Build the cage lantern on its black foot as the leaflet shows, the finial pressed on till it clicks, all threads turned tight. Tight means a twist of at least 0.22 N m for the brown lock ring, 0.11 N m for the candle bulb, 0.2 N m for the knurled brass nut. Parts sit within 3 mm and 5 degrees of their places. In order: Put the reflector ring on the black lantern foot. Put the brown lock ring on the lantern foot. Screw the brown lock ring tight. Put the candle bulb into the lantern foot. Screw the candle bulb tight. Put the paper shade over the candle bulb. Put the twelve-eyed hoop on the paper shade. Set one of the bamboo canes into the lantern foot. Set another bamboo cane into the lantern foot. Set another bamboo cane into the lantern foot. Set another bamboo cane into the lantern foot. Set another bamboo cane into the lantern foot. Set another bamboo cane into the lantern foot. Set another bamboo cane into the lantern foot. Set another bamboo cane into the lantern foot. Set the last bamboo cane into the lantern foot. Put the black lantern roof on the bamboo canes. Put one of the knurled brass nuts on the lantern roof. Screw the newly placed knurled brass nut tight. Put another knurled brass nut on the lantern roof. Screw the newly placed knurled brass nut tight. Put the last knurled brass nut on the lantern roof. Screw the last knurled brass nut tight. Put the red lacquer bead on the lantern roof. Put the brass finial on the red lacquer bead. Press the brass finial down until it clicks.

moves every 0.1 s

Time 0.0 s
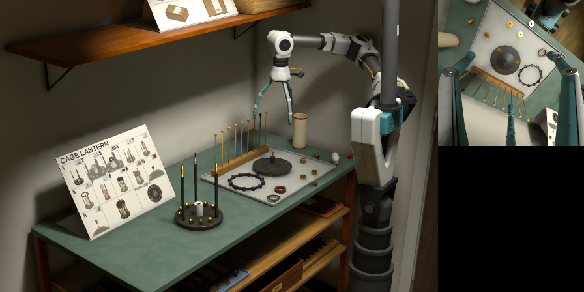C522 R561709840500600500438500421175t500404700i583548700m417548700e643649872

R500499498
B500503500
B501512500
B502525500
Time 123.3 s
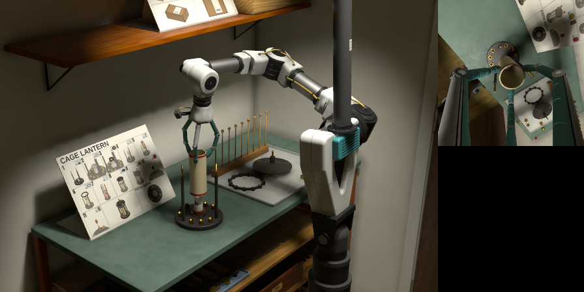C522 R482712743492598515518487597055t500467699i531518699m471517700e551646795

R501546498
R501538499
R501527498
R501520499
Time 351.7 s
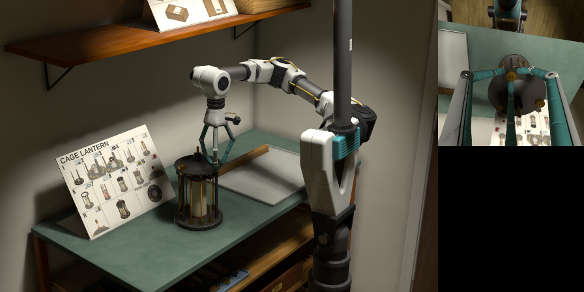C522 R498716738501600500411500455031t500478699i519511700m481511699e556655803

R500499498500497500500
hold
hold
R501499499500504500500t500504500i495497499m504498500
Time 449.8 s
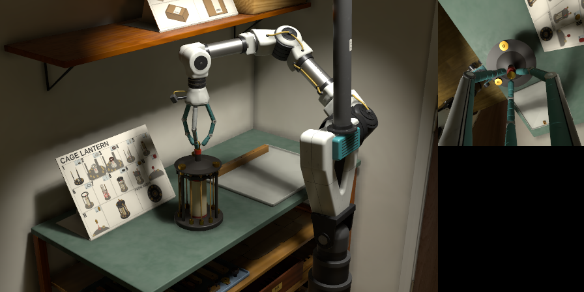C522 R482701743500600500515500599027t500481700i517510699m483510700e559625788

R500503498
hold
hold
hold
Rt500504500i498498500m503498500
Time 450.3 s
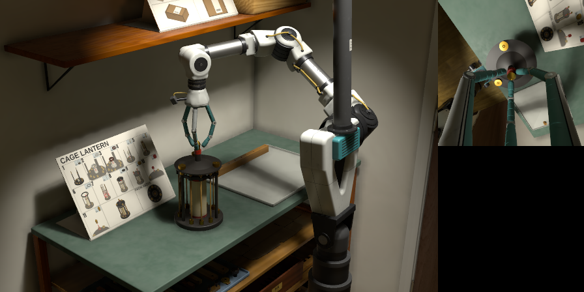C522 R482702743500600500516500599027t500481700i517510699m483510700e559625788

Rt500506500i496497500m505497500
Rt500506500m505497500
Rt500506500i496498500m505497500
Rt500506500i496498500m505497500
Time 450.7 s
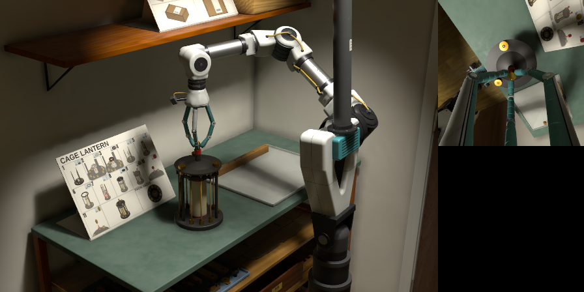C522 R482702743500600500516500599016t500487700i514508699m487507700e559625788

Rt500502499i499500500m502499499
R500499499t500506498i494497498m507496497
Rt500508496i491494496m510494495
hold
Ri492495497
Ri492496497
hold
R500497499
hold
R500496499
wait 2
Rt500504499i496498499m505497499
Rt500501500i500500501m501500500
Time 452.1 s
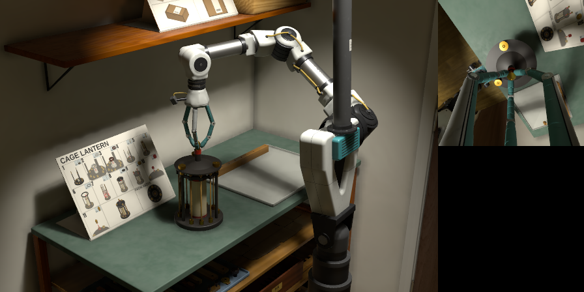C522 R482702743500600500515500599013t500488699i512507699m488506700e559625789

Rt500499500i501500500m499500500
Rt500499499i501501499m499501499
Rt500498499i502501499m499501499
Rt500498500i502502500m498501500
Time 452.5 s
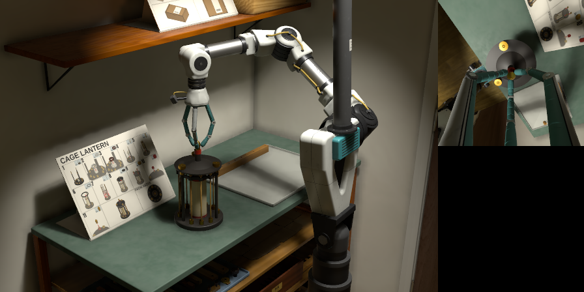C522 R482701743500600500516500599018t500485699i514508699m486508700e559625788

Rt500491500i507504500m493504500
Rt500486500i511507500m489506500
Rt500487500i511507500m489507500
Ri506504500
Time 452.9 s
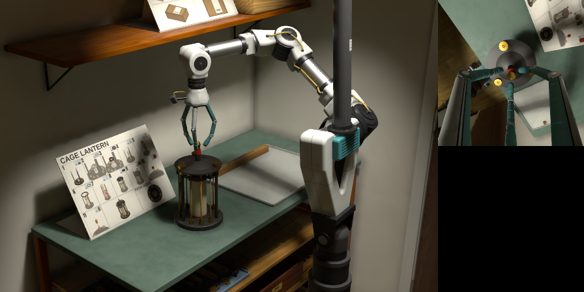C522 R482701743500600500516500599040t500473699i523513699m477513700e559625788

hold
hold
R501494498e502496498
R501485498
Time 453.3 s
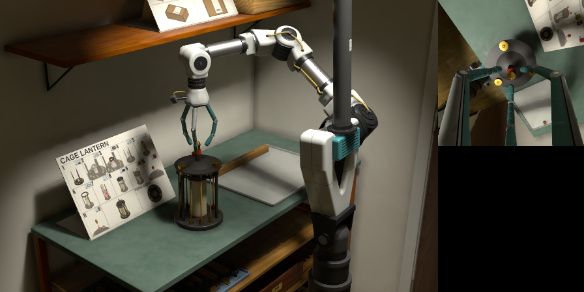C522 R482700743500600500516500599049t500469700i527516699m473516700e559625788

R501476498
R501471498
R505471496
R512473492
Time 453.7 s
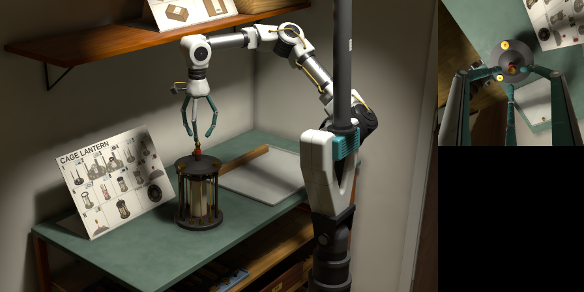C522 R483692743500600500516500599049t500469700i527516699m473516700e561621786

R523474486
R534476481
R540480478e524484503
R541486478e524485504
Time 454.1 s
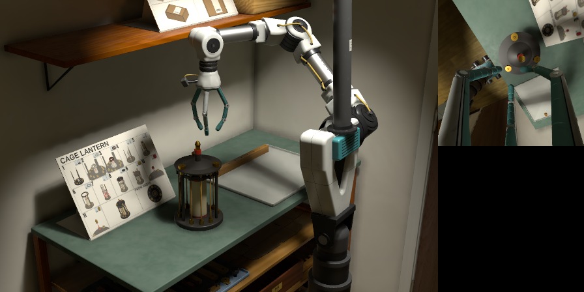C522 R493684737499600500515500599049t500469700i527516699m473516700e567616787

R535493481
R526497486
R516499491
hold
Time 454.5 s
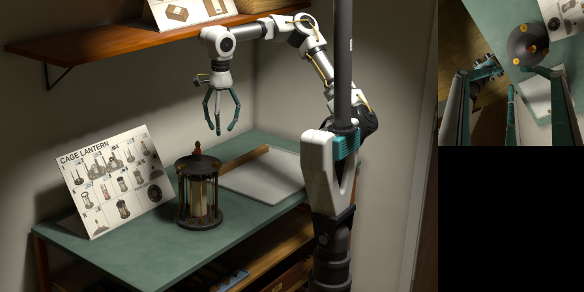C522 R502683733499600500516500599049t500469700i527516699m473516700e572613788

R504500496
hold
hold
R500499499
hold
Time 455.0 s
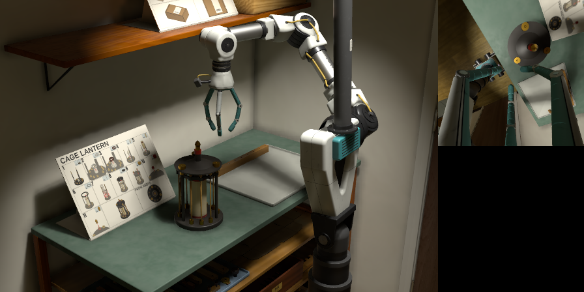C522 R502684733500600500516500599049t500469700i527516699m473516700e572613788

hold
hold
R499499499
hold
hold
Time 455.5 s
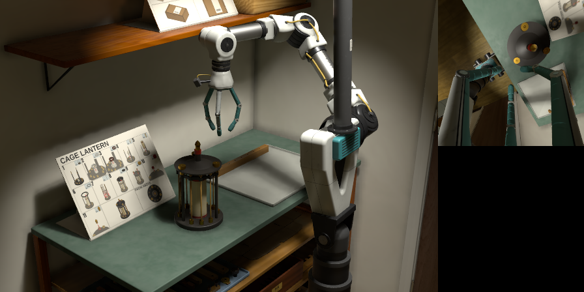C522 R502683733500600500516500599049t500469700i527516699m473516700e572613788

hold
hold
R501499498
hold
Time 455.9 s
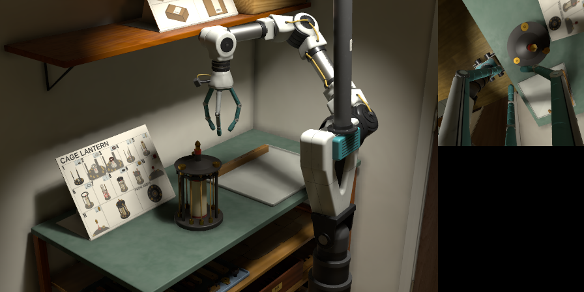C522 R502684733500600500516500599049t500469700i527516699m473516700e572613788

hold
hold
hold
hold
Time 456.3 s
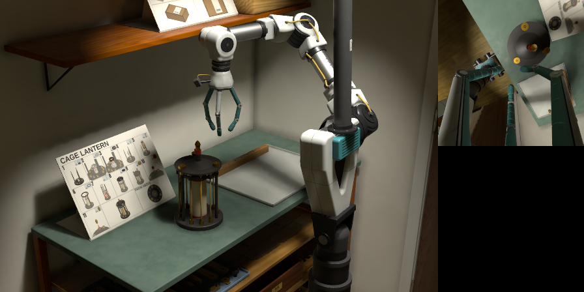C522 R502683733500600500516500599049t500469700i527516699m473516700e572613788

done
